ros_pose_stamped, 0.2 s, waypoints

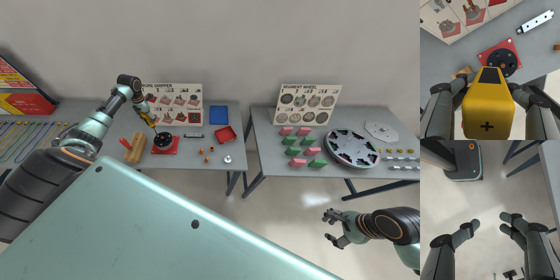R 318 -359 222, 0 0 -100, 100 0 0, 34, tips 0 -26 146, 12 25 147, -12 25 147. L 452 571 234, 2 2 -100, -10 -99 -2, 36, tips 0 26 145, 12 -27 146, -12 -27 146. Base. Camera 114 28 830, 50 24 -83, 43 -90 0
right_pose: {position: {x: 0.3180, y: -0.3592, z: 0.2216}, orientation: {x: -0.708, y: -0.707, z: 0.000, w: 0.002}}
right_gripper: {position: 0.0338}
right_thumb: {thumb_x: 0.0000, thumb_y: -0.0263, thumb_z: 0.1456}
right_index: {index_x: 0.0115, index_y: 0.0246, index_z: 0.1466}
right_middle: {middle_x: -0.0115, middle_y: 0.0246, middle_z: 0.1466}
left_pose: {position: {x: 0.4517, y: 0.5707, z: 0.2338}, orientation: {x: -0.999, y: 0.052, z: -0.009, w: 0.010}}
left_gripper: {position: 0.0356}
left_thumb: {thumb_x: 0.0000, thumb_y: 0.0258, thumb_z: 0.1447}
left_index: {index_x: 0.0115, index_y: -0.0268, index_z: 0.1463}
left_middle: {middle_x: -0.0115, middle_y: -0.0270, middle_z: 0.1461}
base: {forward: 0.0000, left: 0.0000, turn_left: 0.000}

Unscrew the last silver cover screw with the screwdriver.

right_pose: {position: {x: 0.3191, y: -0.3571, z: 0.2217}, orientation: {x: -0.708, y: -0.707, z: 0.001, w: 0.002}}
right_gripper: {position: 0.0347}
right_thumb: {thumb_x: 0.0000, thumb_y: -0.0262, thumb_z: 0.1461}
right_index: {index_x: 0.0115, index_y: 0.0258, index_z: 0.1466}
right_middle: {middle_x: -0.0115, middle_y: 0.0258, middle_z: 0.1466}
left_pose: {position: {x: 0.4504, y: 0.5703, z: 0.2288}, orientation: {x: -0.999, y: 0.051, z: -0.005, w: 0.006}}
left_gripper: {position: 0.0206}
left_thumb: {thumb_x: 0.0000, thumb_y: 0.0012, thumb_z: 0.1356}
left_index: {index_x: 0.0115, index_y: -0.0058, index_z: 0.1404}
left_middle: {middle_x: -0.0115, middle_y: -0.0070, middle_z: 0.1404}
base: {forward: 0.0001, left: 0.0000, turn_left: 0.000}
